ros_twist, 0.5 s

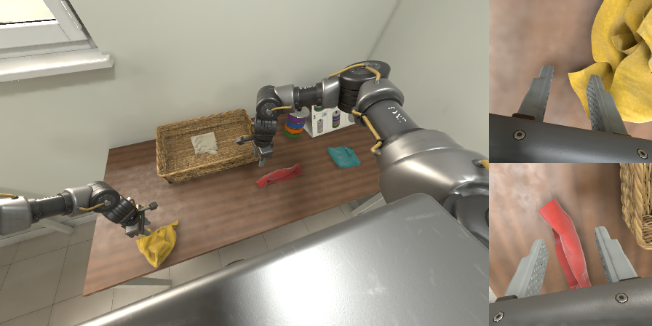R 529 -229 197, 9 0 -100, 100 0 9, 50. L 452 313 20, -3 0 -100, -100 -1 3, 36. Base. Camera 120 -23 783, 56 -19 -81, -32 -95 0

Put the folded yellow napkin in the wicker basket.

right_twist: {linear: {x: 0.000, y: 0.000, z: 0.000}, angular: {x: 0.00, y: 0.00, z: 0.00}}
right_gripper: {position: 0.050}
left_twist: {linear: {x: 0.001, y: 0.001, z: -0.005}, angular: {x: 0.00, y: 0.00, z: 0.00}}
left_gripper: {position: 0.036}
cmd_vel: {linear: {x: 0.000, y: 0.000}, angular: {z: 0.000}}
